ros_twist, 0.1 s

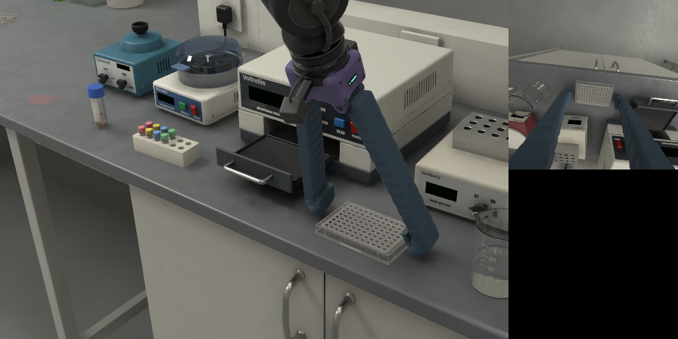R 523 -872 28, 26 -27 -93, 71 70 0, 146. Camera -329 -662 621, 86 -5 -50, -9 -100 -5

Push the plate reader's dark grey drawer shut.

twist: {linear: {x: -0.023, y: 0.027, z: 0.103}, angular: {x: 0.00, y: 0.00, z: 0.00}}
gripper: {position: 0.146}
